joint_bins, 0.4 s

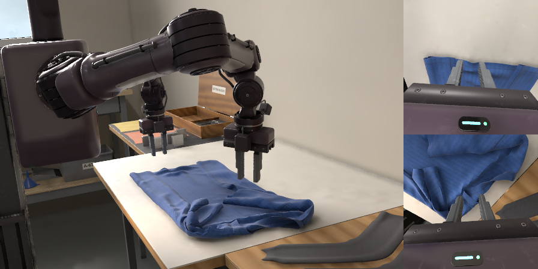R joints 112 49 -114 110 -73 15 -71, 460 -193 952, 0 12 -99, 66 -75 -9, 30. L joints 122 80 -133 115 -78 0 35, 386 385 891, 0 0 -100, 100 4 0, 30. Torso joints 711. Base. Camera 11 -1168 1307, 32 92 -22, 94 -34 -8

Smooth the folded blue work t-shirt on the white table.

120 129 131 143 125 111 187 70 126 138 128 137 127 120 129 69 128 128 128 128
